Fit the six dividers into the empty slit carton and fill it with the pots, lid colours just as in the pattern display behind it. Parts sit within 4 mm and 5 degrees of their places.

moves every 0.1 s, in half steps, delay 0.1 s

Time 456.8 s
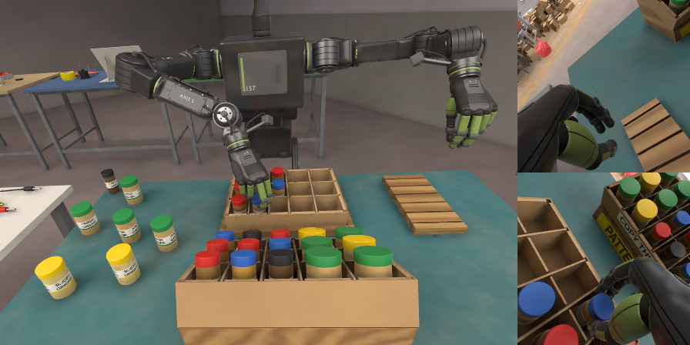C531 R494609396502600498546498411032t515522625i524569626m506569626r490543556l478542551e414536448 L611578400500600500505500600015t515468624i524438626m507438625r490459566l479461559e634541497

Rm500504500
Rt500499500m500503500r500498502l500499502
Ri500501500r500499504l500499503
R498492502r500498507l501497504
R498468502l501499505
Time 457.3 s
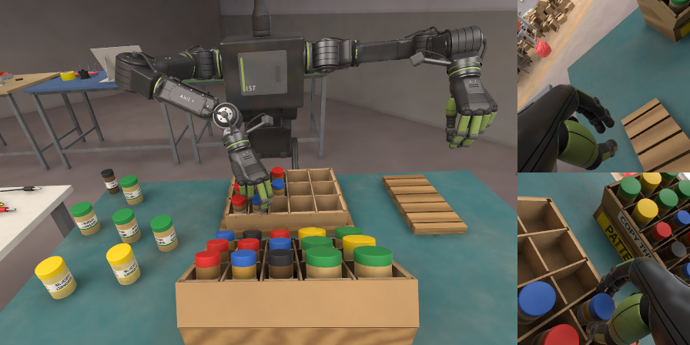C531 R494609396502600498546498411040t515519625i524574626m506574626r490542559l478540553e414536448 L611578400500600500505500600015t515468624i524438626m507438625r490459566l479461559e634541497

R496446502r500500504
R486446500500502500500r500500502l500500503
R472462498r500500502
R442480495500506500500l500500502e464484523
R414490493500510500500r500499502
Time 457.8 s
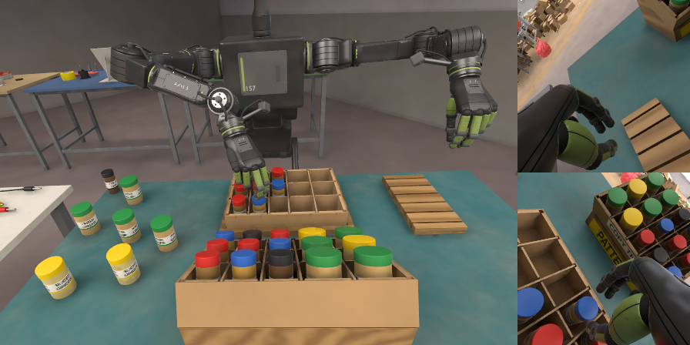C531 R490599396502600498545498411040t515519625i524574626m506574626r490541564l479539558e409530451 L611578400500600500505500600015t515468624i524438626m507438625r490459566l479461559e634541497

R390496492502514500500
R376498490502514500500
R372498490500514502500e435502553
R374498490500514502500e443500553
R376496488500514500500e449504553
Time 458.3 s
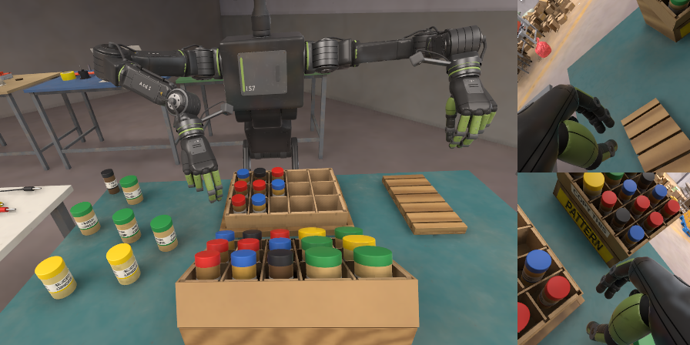C531 R459598393501600499533498406040t515519625i524574626m506574626r490540566l479539559e391530465 L611578400500600500505500600015t515468624i524438626m507438625r490459566l479461559e634541497

R374498488502516500500
R372500490502516502500
R372500490502514502500
R378502490500514500500e471512540
R386504490500514500500e479508532
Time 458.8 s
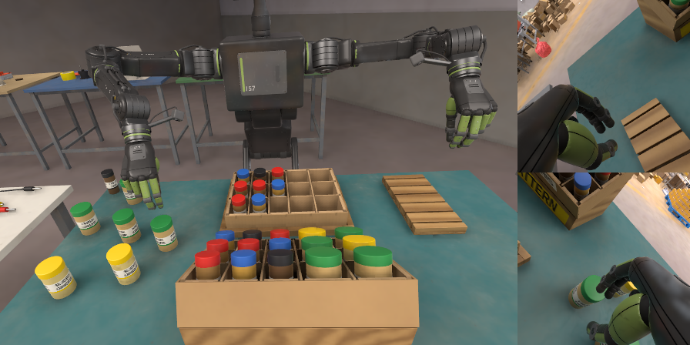C531 R425598389501600500520500402040t515519625i524574626m506574626r490540566l479539559e380534478 L611578400500600500505500600015t515468624i524438626m507438625r490459566l479461559e634541497

R410510494500510502500
R438516497500506502500
R468510499500504502500
hold
hold
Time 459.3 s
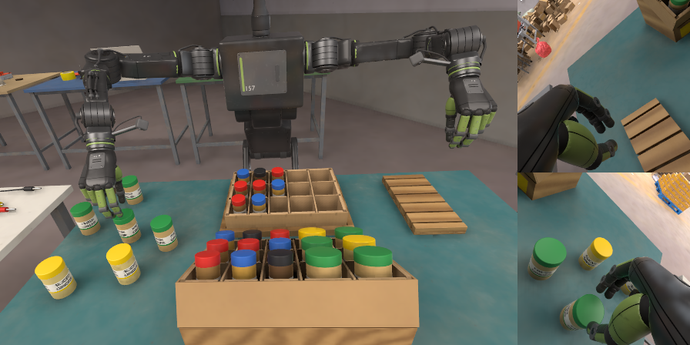C531 R407601388500600500512500401040t515519625i524574626m506574626r490540566l479539559e378536482 L611578400500600500505500600015t515468624i524438626m507438625r490459566l479461559e634541497

hold
hold
hold
R502498502
hold
hold
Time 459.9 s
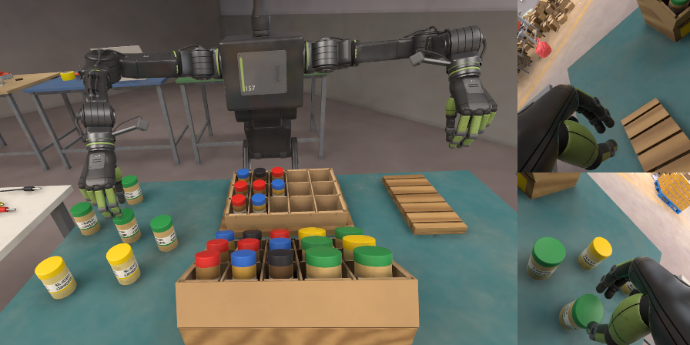C531 R407601388500600500512500401040t515519625i524574626m506574626r490540566l479539559e378536482 L611578400500600500505500600015t515468624i524438626m507438625r490459566l479461559e634541497

hold
R500506502t500491500i500509500m500509500
R500516502
R500526502
R500530502
R500530502
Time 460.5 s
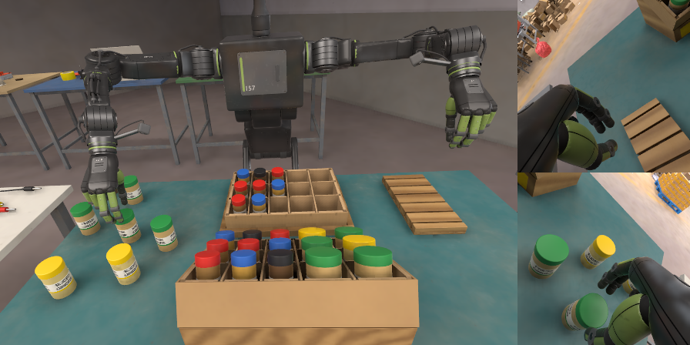C531 R408606388500600500513500401057t515511625i524583626m506583626r490540566l479539559e378538481 L611578400500600500505500600015t515468624i524438626m507438625r490459566l479461559e634541497

R498524502
R498512502
hold
hold
Rt501507500i500495500m500494500
R500498502
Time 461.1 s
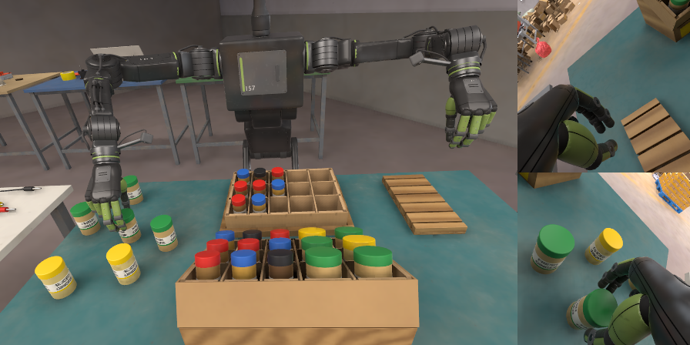C531 R408610388500600500512500401057t515511625i524583626m506583626r490540566l479539559e378539480 L611578400500600500505500600015t515468624i524438626m507438625r490459566l479461559e634541497

Ri500495500m500494500
Rt500499500i500495500m500494500
Ri500494500m500499499
Ri500494500
Rt500502499i500499499m500498499
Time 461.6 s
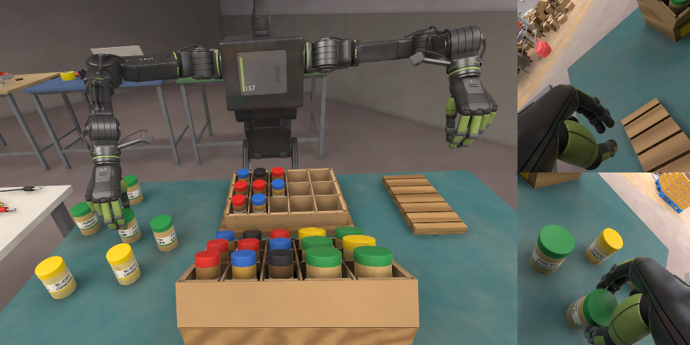C531 R408610388500600500512500401047t515513625i524574626m506576625r490540566l479539559e378539480 L611578400500600500505500600015t515468624i524438626m507438625r490459566l479461559e634541497

Rt500508499i500499499m500495499r500500499l500500499
Rt501512499i499497499m500493499r500500497l500500497
Rt501513499i499494500m500494499l501500497
R500492502m500494499r500500497
R500464502i499494499m500493498r500500497l501501498
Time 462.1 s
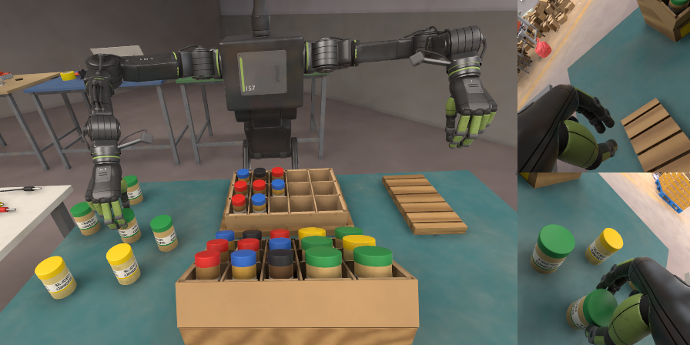C531 R408609388500600500512500401044t515516624i524575626m506574625r491540563l479539557e378539480 L611578400500600500505500600015t515468624i524438626m507438625r490459566l479461559e634541497

R506428504l500500498e498474508
R526400510r500500497l500500498e500460510
R552394517500496500500r500500497l500500498
R584414527500494500500
R609442532500494500500m500494499r499501498l500501498
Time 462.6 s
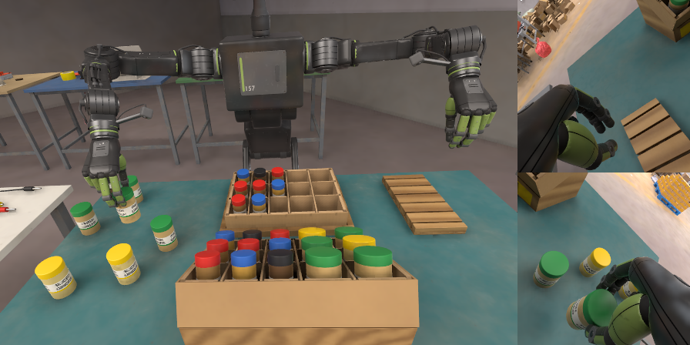C531 R419587391500600500515500401044t515515625i523574625m506574625r491540559l479540553e378531482 L611578400500600500505500600015t515468624i524438626m507438625r490459566l479461559e634541497

R621470536500494500500e522468476
R625488538500492498500e529470466
R625496540502492498500r500501499l500501499e537472457
R625498542500492500500
R625496542500494500500
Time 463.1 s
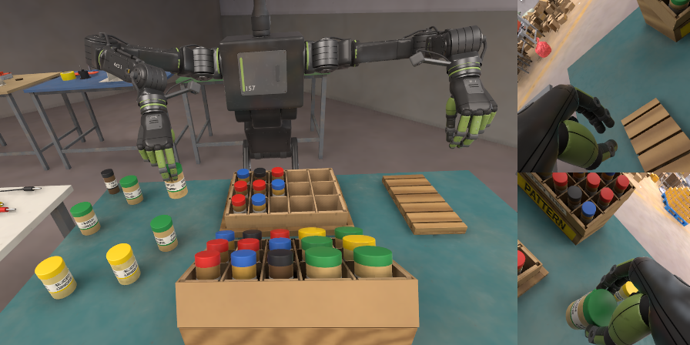C531 R452584401500600500521500402044t515515625i523574625m506574625r490541557l478541552e387523472 L611578400500600500505500600015t515468624i524438626m507438625r490459566l479461559e634541497

R627498540500494498500r500501499
R627498540500492498500e573474441
R625498540500492500500e585474441
R625496540500492500500e589476445
R625498542500492498500e599482448
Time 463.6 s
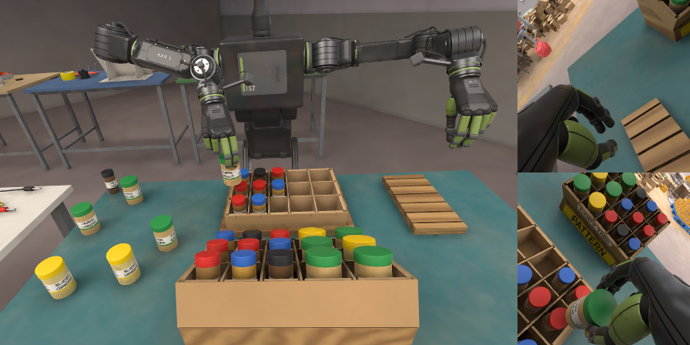C531 R487584412500600500528500404044t515515625i523574625m506574625r490542556l478542551e408517457 L611578400500600500505500600015t515468624i524438626m507438625r490459566l479461559e634541497

R623498540500492498500e605486454
R623498540500492500500e611490460
R625496540500494500500e617494468
R625498542500494498500e620498476
R619508540500492498500e618506484
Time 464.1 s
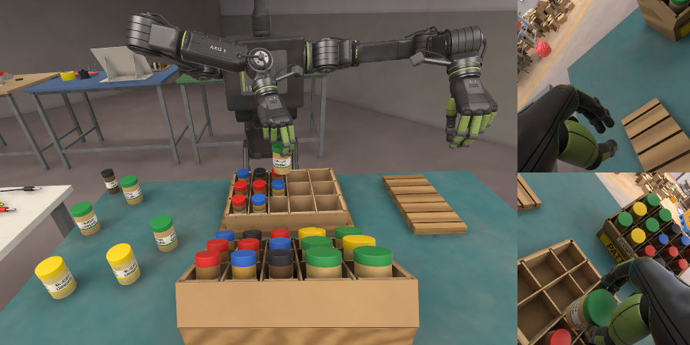C531 R521584422500600500534501406044t515515625i523574625m506574625r490542556l478542551e438514447 L611578400500600500505500600015t515468624i524438626m507438625r490459566l479461559e634541497

R609520536498492498500e608530484
R578534527e578560481
R544540517500498498500e542574479
R516526508e520550488
R502508502e508520496
